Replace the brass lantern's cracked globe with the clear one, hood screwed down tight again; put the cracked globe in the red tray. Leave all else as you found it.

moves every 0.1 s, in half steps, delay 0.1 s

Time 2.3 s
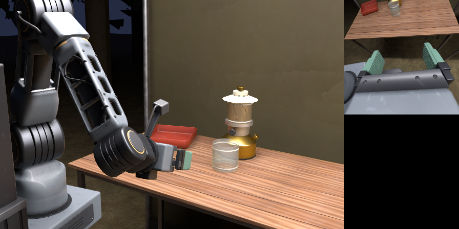C515 R498584457541537583590498456094e435508460

hold
R500494500
R500480500e500482500
R500464500e500464500
R500452500e498454501
R500450500e497456504
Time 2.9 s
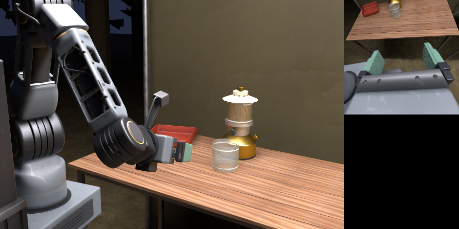C515 R498578457541537583590498456094e434504461

R500452500e499456503
R500464500e503458496
R500480500e507470492
hold
hold
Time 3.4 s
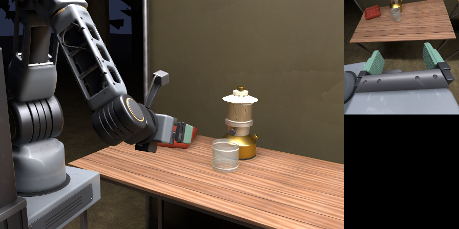C515 R498569457541537583590499456094e435493460

hold
hold
hold
B503500496
B509500488
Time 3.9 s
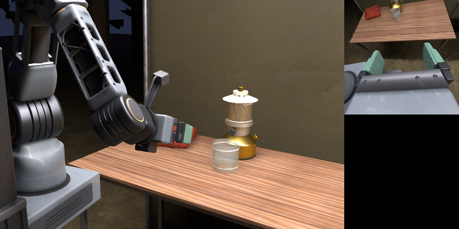C515 R498569457541537583590499456094e435494461

B517500475
R501500502 B525499462
B532498451
B539498443
B545497437
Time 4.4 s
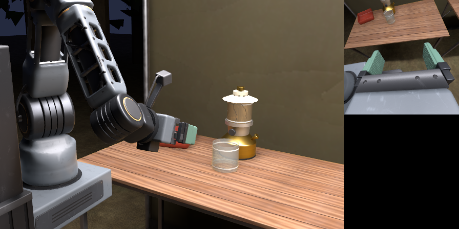C515 R501569457551537577584498445094e438494467

R502500499 B550497430
B553496424
B555496422
B557496419
B557496420
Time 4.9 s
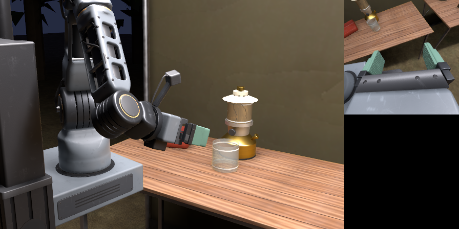C515 R511569456572537559564498423094e455494485

B556496421
B552496425
B548496431
B543497439
B538498449
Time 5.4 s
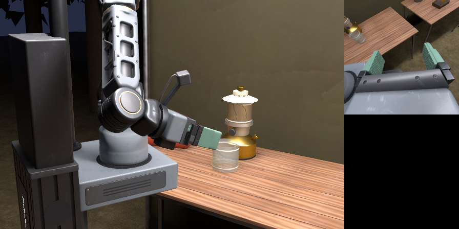C515 R518569453584537539543498410094e469494494

R500500500 B531498458
B524499466
B515499478
B507499491
R500500500
